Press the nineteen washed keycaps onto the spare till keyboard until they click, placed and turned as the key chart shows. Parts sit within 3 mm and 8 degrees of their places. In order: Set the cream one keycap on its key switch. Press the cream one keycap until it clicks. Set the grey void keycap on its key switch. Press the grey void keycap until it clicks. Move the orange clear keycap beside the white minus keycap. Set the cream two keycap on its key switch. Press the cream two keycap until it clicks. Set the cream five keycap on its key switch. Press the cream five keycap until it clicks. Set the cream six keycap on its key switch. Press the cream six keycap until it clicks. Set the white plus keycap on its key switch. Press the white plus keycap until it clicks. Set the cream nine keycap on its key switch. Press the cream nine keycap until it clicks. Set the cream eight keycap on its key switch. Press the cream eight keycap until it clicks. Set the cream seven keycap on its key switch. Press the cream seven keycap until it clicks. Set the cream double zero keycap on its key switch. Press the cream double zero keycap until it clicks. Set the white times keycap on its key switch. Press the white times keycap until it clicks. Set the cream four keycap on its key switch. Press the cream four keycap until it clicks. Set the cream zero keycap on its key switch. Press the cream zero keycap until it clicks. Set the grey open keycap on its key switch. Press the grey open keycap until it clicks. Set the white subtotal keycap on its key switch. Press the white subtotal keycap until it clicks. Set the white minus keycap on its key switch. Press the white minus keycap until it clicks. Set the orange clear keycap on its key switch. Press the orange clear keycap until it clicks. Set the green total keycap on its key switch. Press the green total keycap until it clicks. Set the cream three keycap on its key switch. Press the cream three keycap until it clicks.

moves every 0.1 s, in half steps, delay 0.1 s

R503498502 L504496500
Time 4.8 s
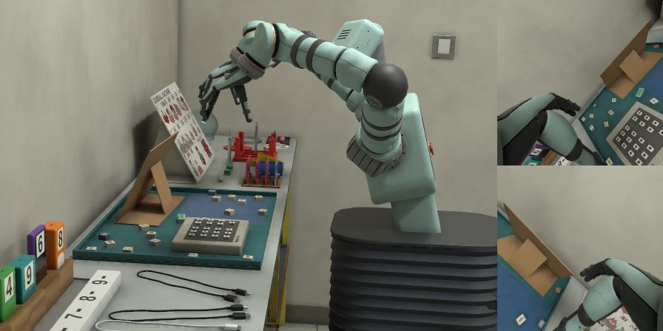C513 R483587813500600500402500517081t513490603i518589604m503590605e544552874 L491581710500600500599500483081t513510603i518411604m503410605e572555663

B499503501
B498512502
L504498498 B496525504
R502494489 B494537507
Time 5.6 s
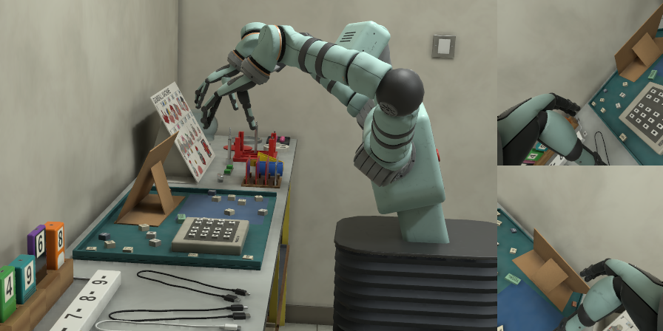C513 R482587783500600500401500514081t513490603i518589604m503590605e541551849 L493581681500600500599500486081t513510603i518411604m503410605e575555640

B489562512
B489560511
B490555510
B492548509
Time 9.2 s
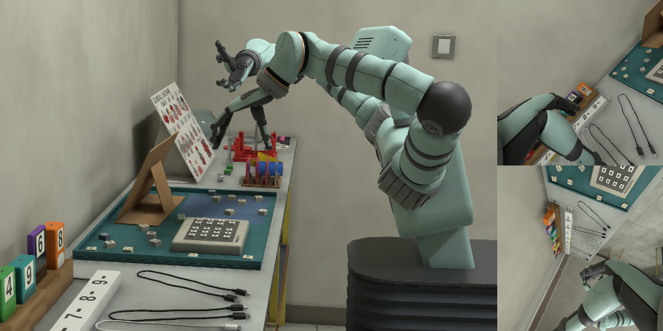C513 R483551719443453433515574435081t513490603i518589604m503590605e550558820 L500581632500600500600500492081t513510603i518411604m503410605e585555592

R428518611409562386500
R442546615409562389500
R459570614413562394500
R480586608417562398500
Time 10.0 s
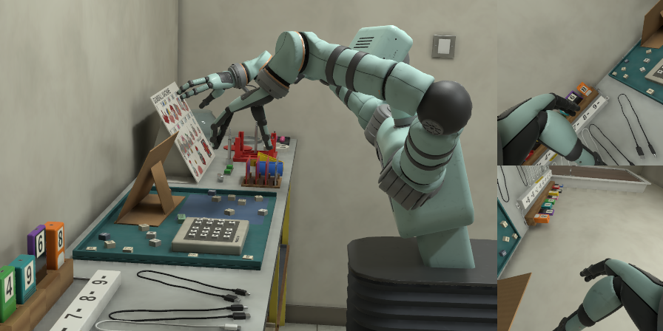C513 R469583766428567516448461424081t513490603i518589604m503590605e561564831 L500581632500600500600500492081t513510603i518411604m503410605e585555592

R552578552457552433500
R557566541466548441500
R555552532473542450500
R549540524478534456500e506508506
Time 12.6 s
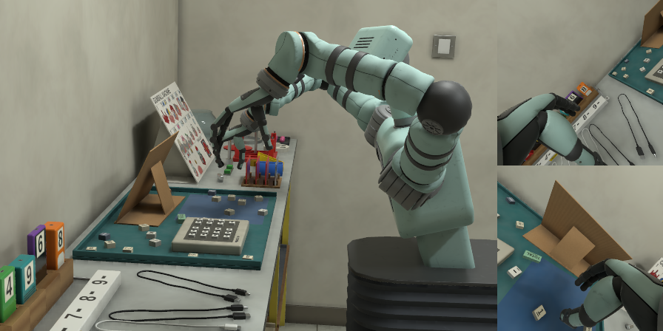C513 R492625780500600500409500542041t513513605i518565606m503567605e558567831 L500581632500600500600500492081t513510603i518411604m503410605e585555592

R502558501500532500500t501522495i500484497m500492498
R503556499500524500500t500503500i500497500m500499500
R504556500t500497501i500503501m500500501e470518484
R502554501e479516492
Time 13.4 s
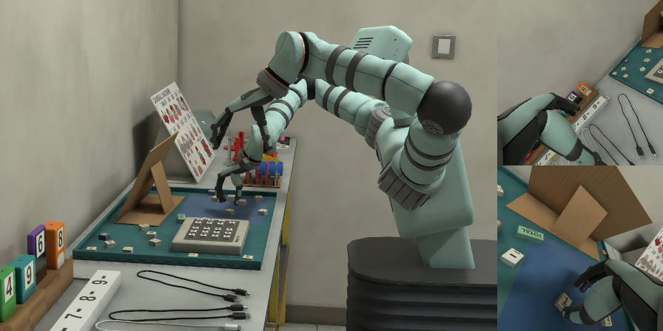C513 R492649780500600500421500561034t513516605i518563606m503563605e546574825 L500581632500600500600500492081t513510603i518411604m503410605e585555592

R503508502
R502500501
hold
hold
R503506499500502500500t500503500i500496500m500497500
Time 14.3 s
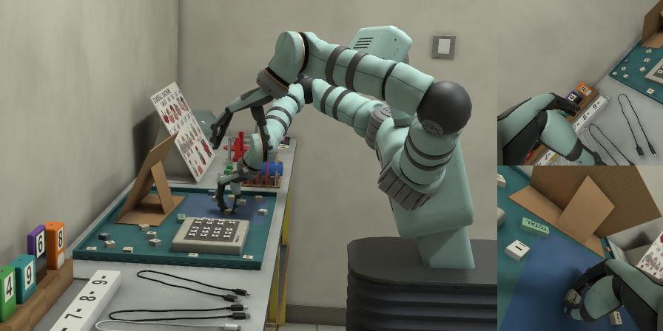C513 R492654780500600500421500562023t513521605i518557606m503558605e544577824 L500581632500600500600500492081t513510603i518411604m503410605e585555592

Rt500504500i500495500m500495500
hold
Rt500502500i500499500m500498500
Rt500504499i500497499
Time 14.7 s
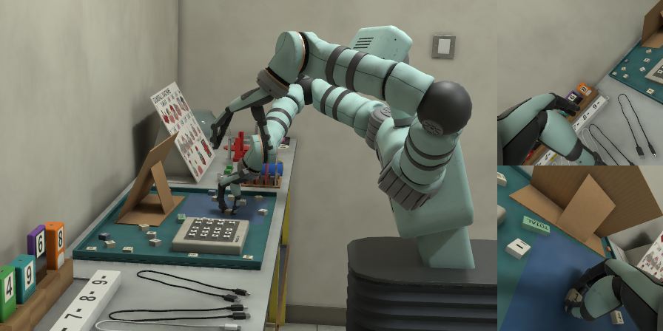C513 R492655780500600500421500562018t513523605i518554606m503554606e543577824 L500581632500600500600500492081t513510603i518411604m503410605e585555592

Rt500508498i500495498m500498499
R502496501t501510497i500493498
R502482501m500497498
R502462501t501511497i499492498m500496498
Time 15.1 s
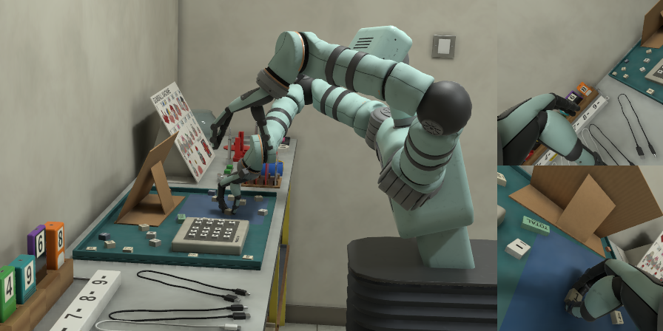C513 R492654780500600500421501562016t513525604i518553605m503554605e543577824 L500581632500600500600500492081t513510603i518411604m503410605e585555592

R500442496
R501434487502496501500m500496499
R499454457500490500500
R496480427500484500500
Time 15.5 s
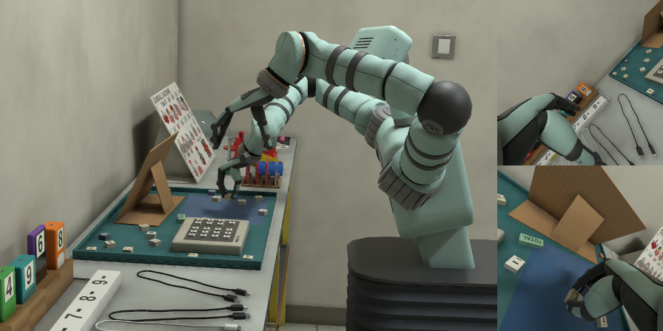C513 R491643777500600500420500560016t513525604i517553605m503554605e546572824 L500581632500600500600500492081t513510603i518411604m503410605e585555592

R491494398500478500500
R490498380500474500500
R492498374500474500500e439498409
R493496373500474500500e446500409
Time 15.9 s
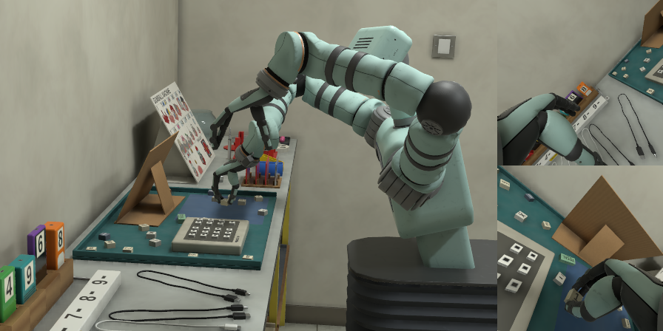C513 R489642754500600501411500546016t513525604i517553605m503554605e535570811 L500581632500600500600500492081t513510603i518411604m503410605e585555592

R493496373499472502500e453508409
R492496374497472501500
R492498374497472501500
R493498380497474501500
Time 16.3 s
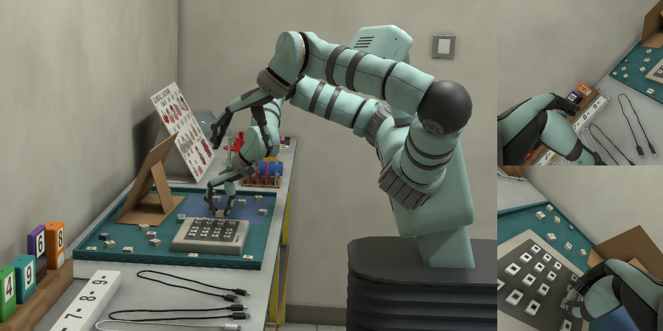C513 R487642726501600501404500527016t513525604i517553605m503554605e525570791 L500581632500600500600500492081t513510603i518411604m503410605e585555592

R492500403497478501500
R496502431499484502500
R499504464499490502500
R500506488
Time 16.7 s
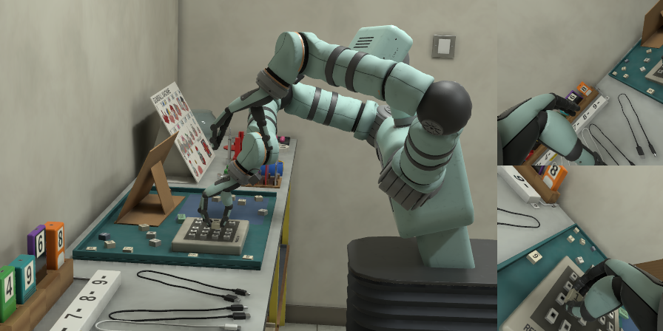C513 R486643707500600501401500513016t513525604i517553605m503553605e521574775 L500581632500600500600500492081t513510603i518411604m503410605e585555592

R500504500
hold
hold
hold
hold
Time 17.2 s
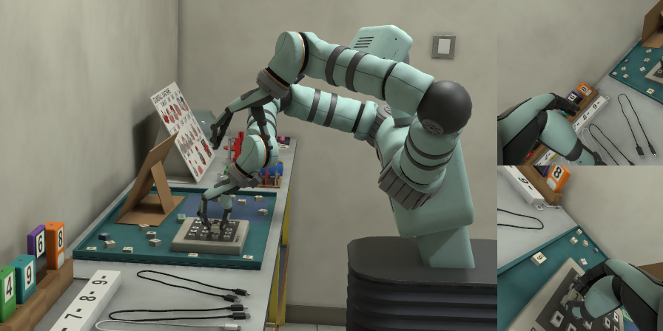C513 R485644706500600500401500512016t513525604i517553605m503553605e520576774 L500581632500600500600500492081t513510603i518411604m503410605e585555592

hold
R502496504
hold
R502498504
hold
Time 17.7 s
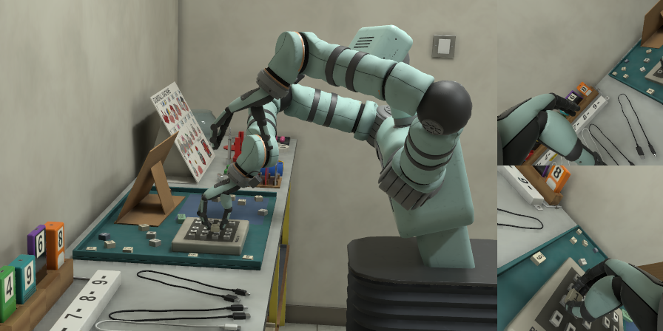C513 R485644706500600500401500512016t513525604i517553605m503553605e520576774 L500581632500600500600500492081t513510603i518411604m503410605e585555592

hold
R503500499
R501506498
R501508498
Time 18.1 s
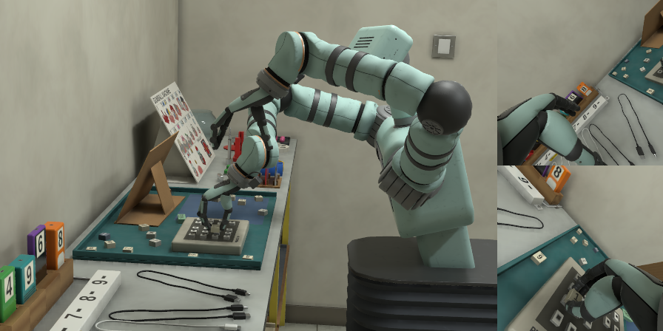C513 R485644706500600500401500512016t513525604i517553605m503553605e520576774 L500581632500600500600500492081t513510603i518411604m503410605e585555592

R502506501
R502506501
R503506502
R503504502
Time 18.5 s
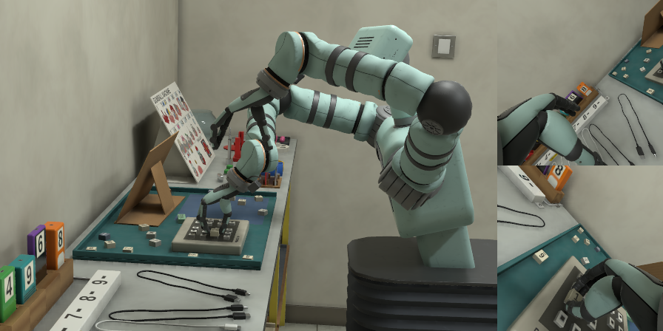C513 R485647706500600500401500512016t513525604i517553605m503553605e520577773 L500581632500600500600500492081t513510603i518411604m503410605e585555592

hold
hold
R502498501499502502500t500508498i500494498m500498499
Rt500503500i500498500m500499500
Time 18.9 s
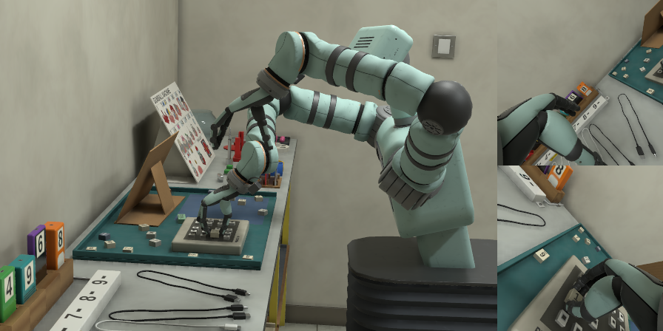C513 R485647706500600500401500512016t513525604i517553605m503553605e520578773 L500581632500600500600500492081t513510603i518411604m503410605e585555592

R503496502501500503500t500499500i500501500m500501500
Rt500499500i500502500m500501500
Rt500498500i500502500m500502500
R503494502501500503500t500498500i500502500m500503500
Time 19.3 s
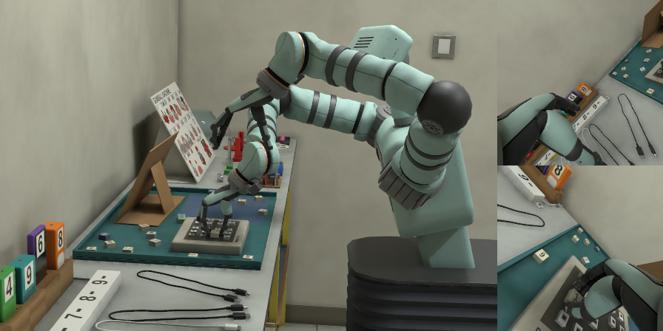C513 R485647706499600500401499512019t513523605i518554606m503555605e520578773 L500581632500600500600500492081t513510603i518411604m503410605e585555592

R502484501500500507500t500496500i500504500m500504500
R499476502499500509500t500497500i500504500
R488480504501500510500
R477490507503500511500
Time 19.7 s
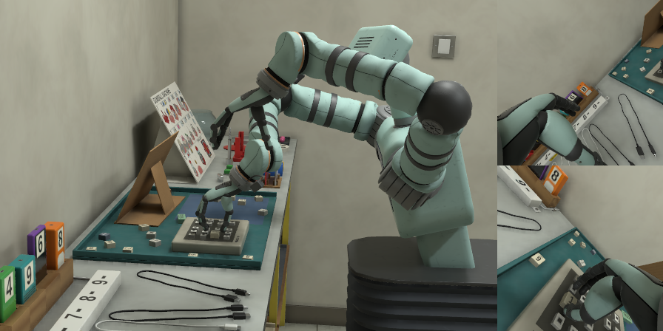C513 R484644706494600501401494512026t512520605i518558606m503559605e520576773 L500581632500600500600500492081t513510603i518411604m503410605e585555592

R481498507
R492504505
R499514502
R502520501
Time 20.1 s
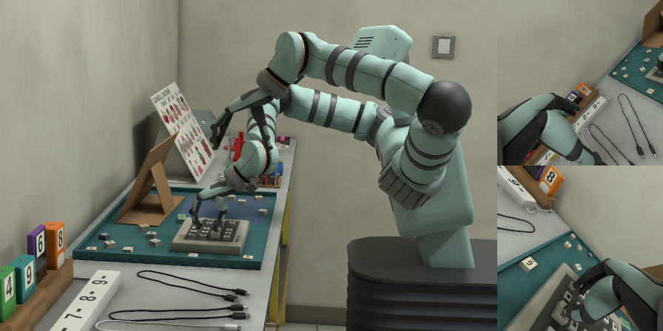C513 R481644707490599502401490512027t512519605i518559606m503559605e520577773 L500581632500600500600500492081t513510603i518411604m503410605e585555592

R502520504
hold
R498518503t501498501
Rt501497501
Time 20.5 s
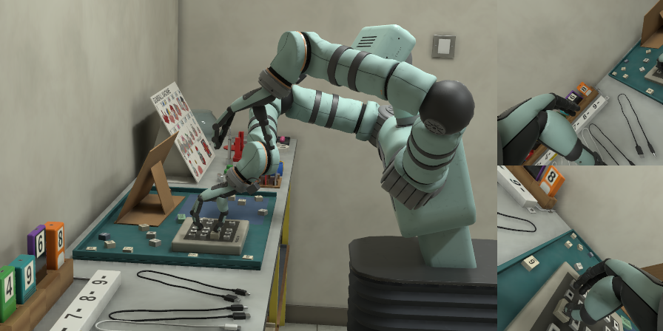C513 R481645707490600501401490512025t512521604i518559606m503559605e520578773 L501581632500600500600500492081t513510603i518411604m503410605e585555592

R498514503t501495501i500502500m500503500
R498498503501500503500t501492501i500504500m500504500
R500480504t501491501
R503474511t501492501
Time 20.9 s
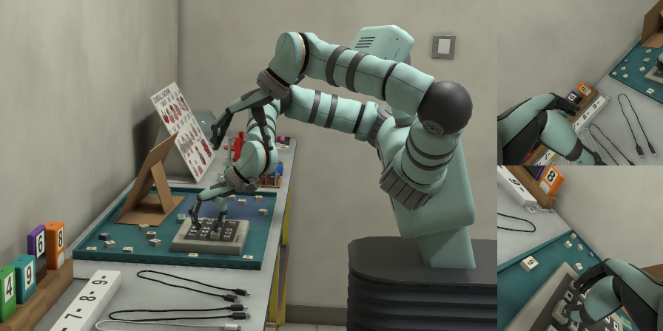C513 R481645707491600501401490512032t513517604i518561606m503562605e520578773 L500582632500600500600500492081t513510603i518411604m503410605e584555592

R505478527t500498500
R503488559500498500500t500502500
R501496593499496497500
R498498617499496497500
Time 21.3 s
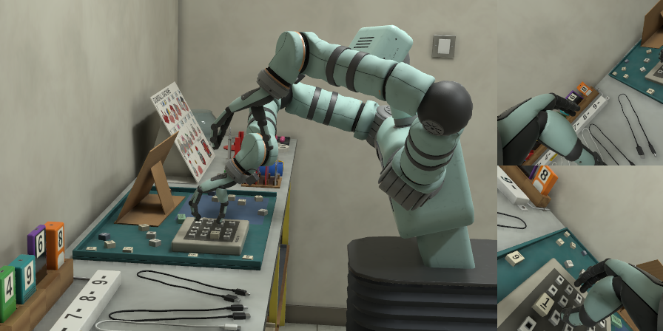C513 R481641719490600501401490510036t513514605i518563606m503563605e522575786 L500581632500600500600500492081t513510603i518411604m503410605e585555592

R498498627499496497500t499501500
R498498627500496496500
R498498627500496496500e559504606
R499498629500496496500e569504600
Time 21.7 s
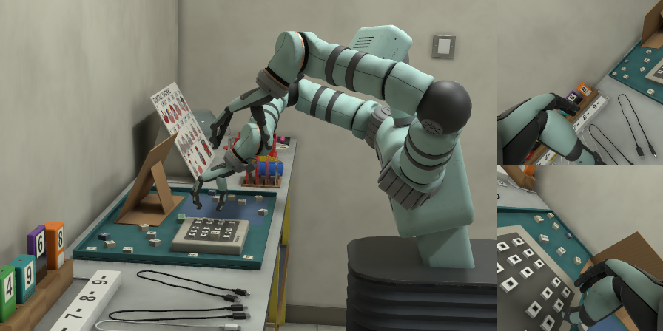C513 R480642743493600500401493507035t513515605i518563606m503563605e529576806 L500581632500600500600500492081t513510603i518411604m503410605e585555592

R499498629500496496500e574506589
R499496629501494498500
R499498629501496498500
R498498627500496496500
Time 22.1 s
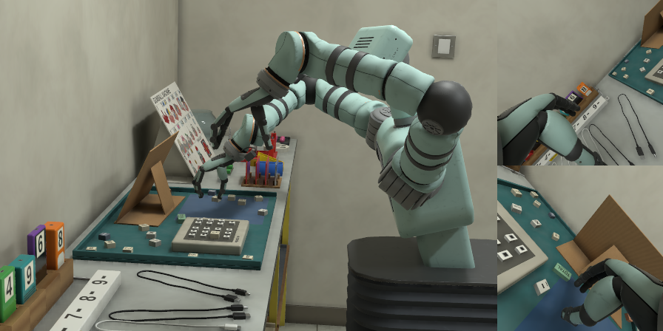C513 R479642771495600500400495503035t513515605i518563606m503563605e546577826 L500581632500600500600500492081t513510603i518411604m503410605e585555592

R498498627500496496500
R497496628501496498500
R497496628501494498500
R498498627502494497500
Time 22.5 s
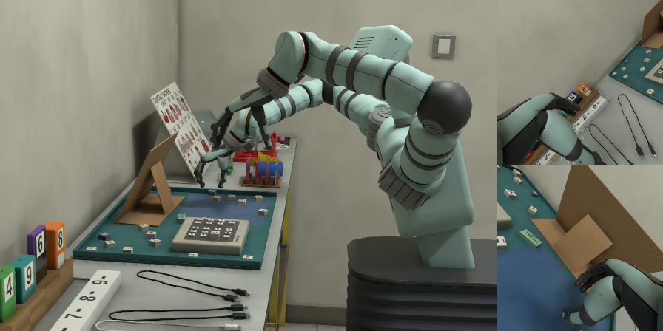C513 R479641799497600499400497500035t512515605i518563606m503563605e563578837 L500581632500600500600500492081t513510603i518411604m503410605e585555592

R499498622502496497500
R500498609502496497500
R500502587501496498500
R500520552e496504500
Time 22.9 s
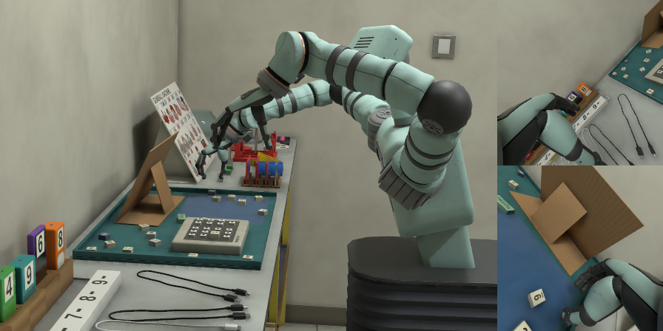C513 R478642825500600499400500497035t512515605i518563606m503563605e572579841 L500581632500600500600500492081t513510603i518411604m503410605e585555592

R501538524
R501536506
R503528499
R503514499
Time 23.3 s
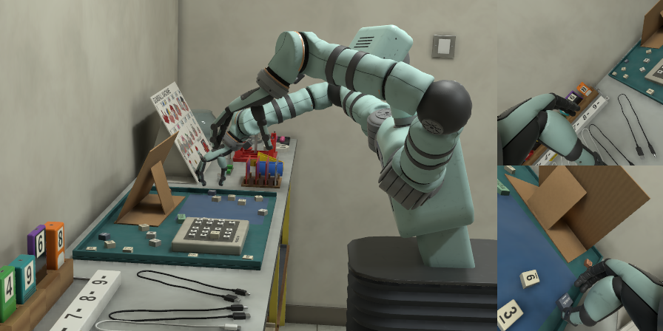C513 R478649830500600500400500496035t512515605i518563606m503563605e571581841 L500581632500600500600500492081t513510603i518411604m503410605e585555592

hold
hold
R502496497
hold
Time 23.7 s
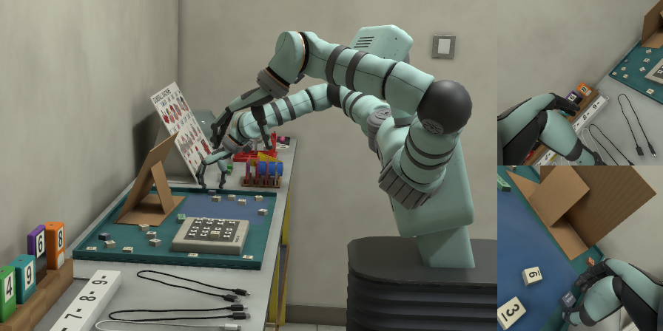C513 R478651830500600500400500496035t512515605i518563606m503563605e570581841 L500581632500600500600500492081t513510603i518411604m503410605e585555592

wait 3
R501496498
hold
hold
R501504498
R502512501
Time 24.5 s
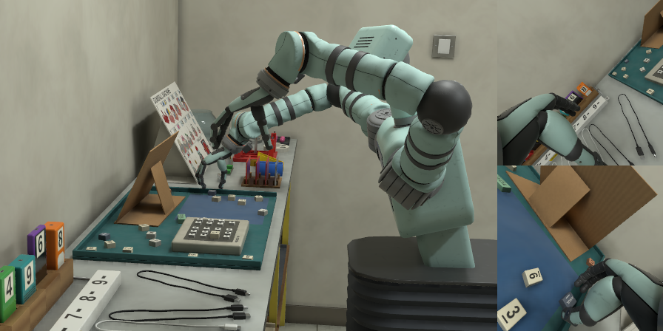C513 R478651830500600500400500496035t512515605i518563606m503563605e570581841 L500581632500600500600500492081t513510603i518411604m503410605e585555592

R502514501
R501512498
R503506499
R503500499
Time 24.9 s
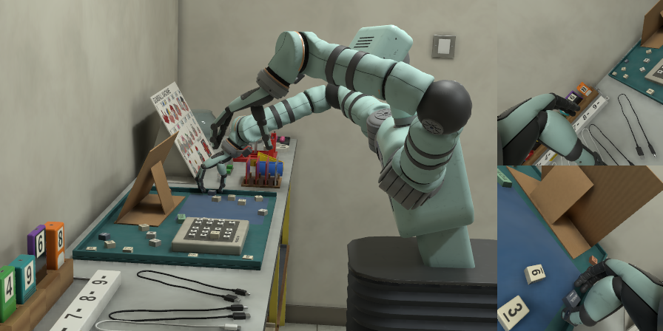C513 R478654830500600500400500496035t512515605i518563606m503563605e569582841 L500581632500600500600500492081t513510603i518411604m503410605e585555592

hold
hold
R501498498t500506500i500493500m500494500
Rt500511500m500489500
R501498498t500508500i500493500m500495500
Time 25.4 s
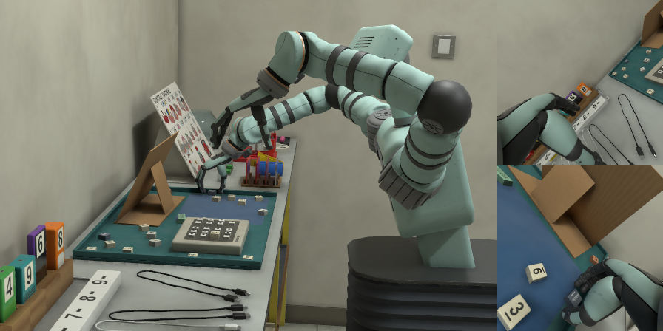C513 R478654830500600500400500496033t512516605i518562606m503562605e569582841 L500581632500600500600500492081t513510603i518411604m503410605e585555592

Rt500506500i500494500m500494500
Rt500502499i500497499m500499499
Rt501505498i500495498m500497499
Rt501510497i500493498m500497499
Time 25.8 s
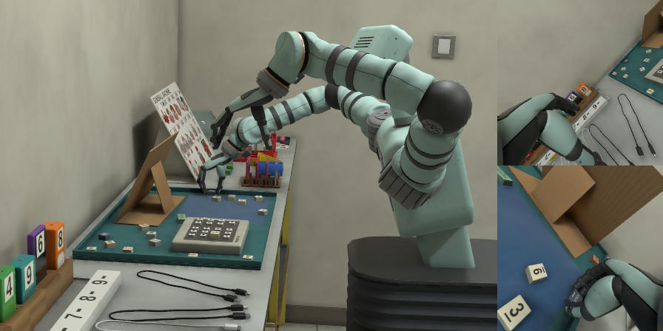C513 R478655830500600500400500496019t512523605i518555606m503554605e569583840 L500581632500600500600500492081t513510603i518411604m503410605e585555592

Rt501511497
R503494499
R503480499i499493498m501496499
R503462499i499492498
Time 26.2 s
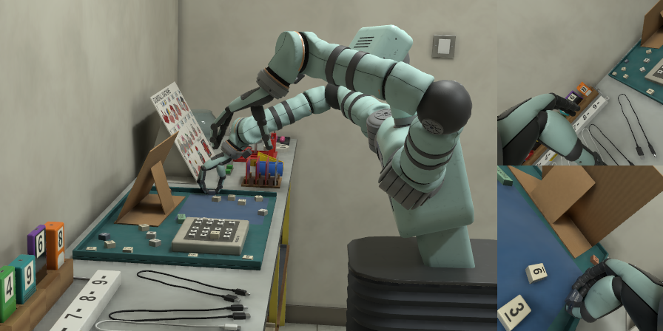C513 R478654830500600500400500496017t512525604i518554606m503554605e569582841 L500581632500600500600500492081t513510603i518411604m503410605e585555592

R503444495500498500500
R501434487500494500500
R501452458500482500500
R500478429501468498500
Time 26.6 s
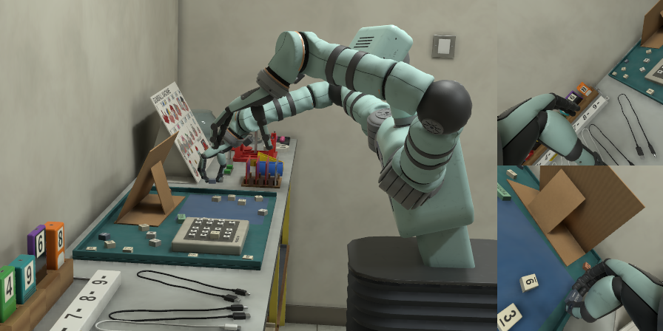C513 R478644828500600500400500494017t512524604i518554606m504553605e572580841 L500581632500600500600500492081t513510603i518411604m503410605e585555592

R498492402501456498500
R497498385500448500500e457504485
R497498377498444499500e449502480
R498496376498444499500
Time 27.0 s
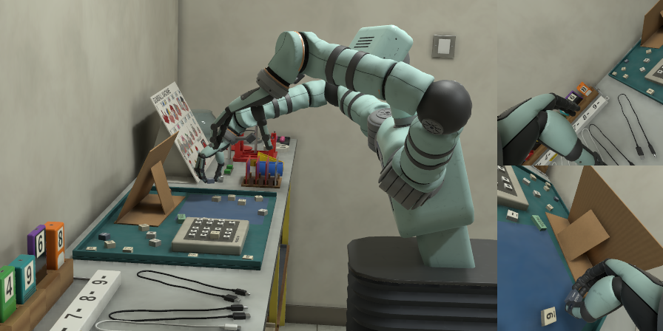C513 R477642809500600501407500464017t512524604i518554606m504553605e567580839 L500581632500600500600500492081t513510603i518411604m503410605e585555592

R500496377499444502500
R500498377499444502500
R498498379498446499500
R497498377498446499500e427520451
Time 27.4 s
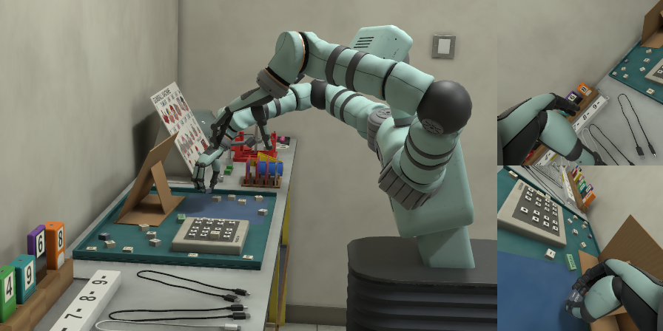C513 R476642778500600501434501425017t512524604i518554606m504553605e550583831 L500581632500600500600500492081t513510603i518411604m503410605e585555592

R498496376500444500500e424518440
R498496379499444502500e424524433
R498496379497446501500e428526424
R499498386500448500500e430528416
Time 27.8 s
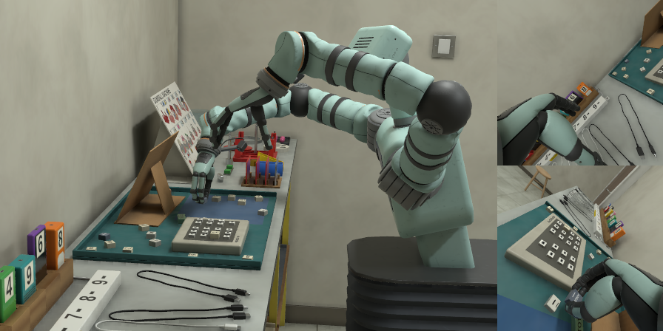C513 R475641754500600501466501406017t512524604i518554606m504553605e538586821 L500581632500600500600500492081t513510603i518411604m503410605e585555592

R499498407500458500500e446522424
R500504432499470502500t502510498i500493498e464522442
R502504463499484502500e480514464
R504508490
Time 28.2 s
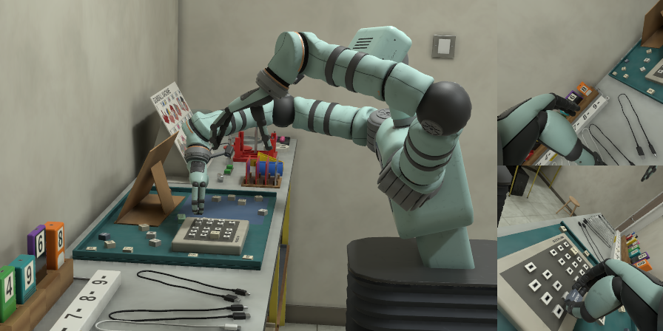C513 R475642733500600501498501400017t512524604i518554606m504553605e526591805 L500581632500600500600500492081t513510603i518411604m503410605e585555592

hold
R502500504499500502500
hold
R502498501
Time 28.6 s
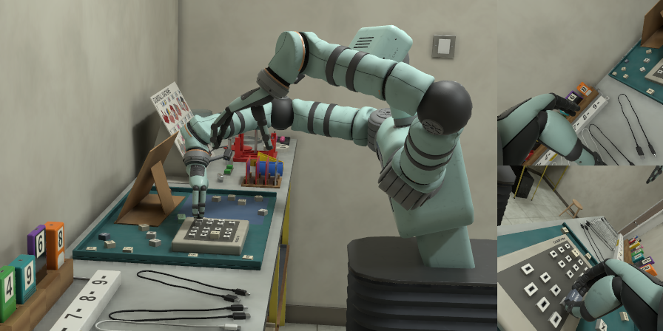C513 R475644732500600500500500400017t513524605i518554606m504553605e526592804 L500581632500600500600500492081t513510603i518411604m503410605e585555592

hold
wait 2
R502498504
hold
R503496502
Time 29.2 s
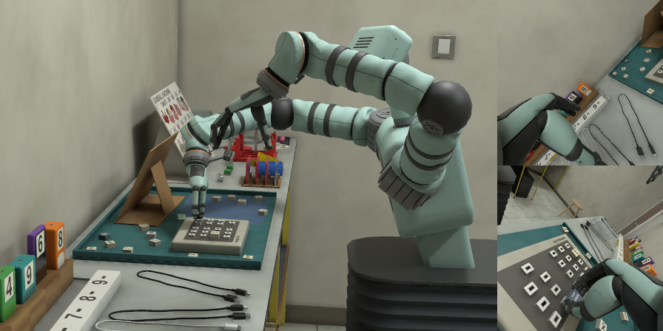C513 R475644732500600500500500400017t513524605i518554606m504553605e526592804 L500581632500600500600500492081t513510603i518411604m503410605e585555592

hold
hold
R503506502
R503514502
R503512502
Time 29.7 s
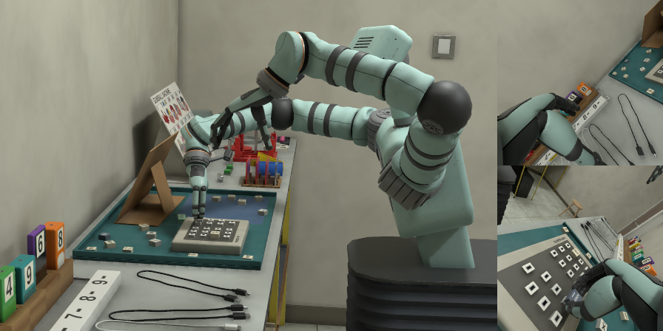C513 R475645732500600500500500400017t513524605i518554606m504553605e526593804 L500581632500600500600500492081t513510603i518411604m503410605e585555592

R502508501
R502504501
hold
hold
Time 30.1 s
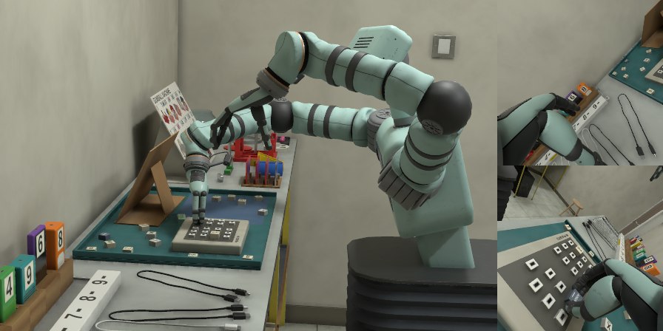C513 R475647732500600500500500400017t513524605i518554606m504553605e526594804 L500581632500600500600500492081t513510603i518411604m503410605e585555592

R503496502498502499500t501508498i500495499m500498499
Rt500503500i500498500m500499500
R502498501497500501500t500499500i500501500m500501500
Rt500499500i500501500m500501500
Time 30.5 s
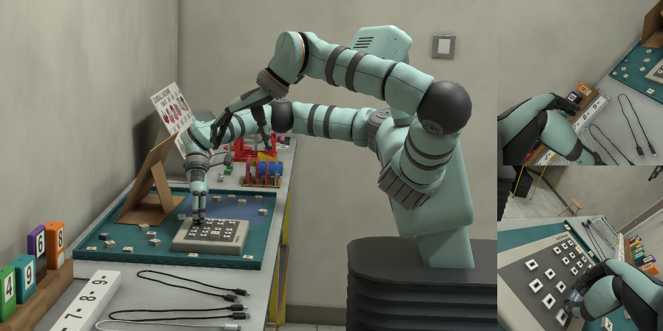C513 R475647732500600499499499400018t513524605i518554606m504553605e526594805 L500581632500600500600500492081t513510603i518411604m503410605e585555592

R503496502498500499500t500498500i500502500m500502500
R502492504498500499500t500498500i500503500m500503500
R502484504494500501500t500496500i500505500m500505500
R503476499490500501500
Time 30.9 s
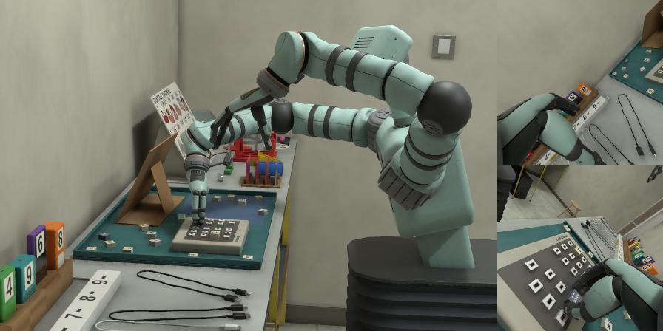C513 R475646732500600497500497400023t513521605i518557606m504556606e526594806 L500581632500600500600500492081t513510603i518411604m503410605e585555592

R500480486488500500500t500498500i500502500
R498490473490500501500
R499500478
R501506491
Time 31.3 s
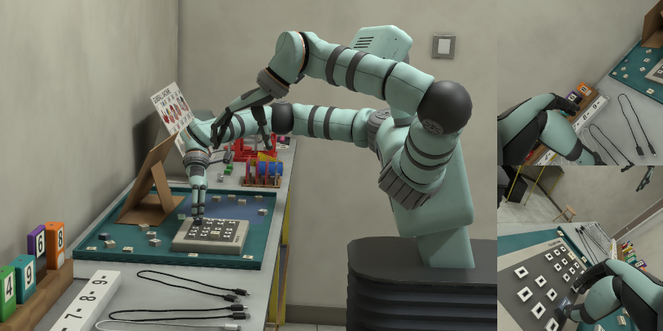C513 R474644729500600491500491400029t512519605i518560606m504560606e526596805 L500581632500600500600500492081t513510603i518411604m503410605e585555592

R503512499498500499500
R503520502
R502520501
R502518501t501500500
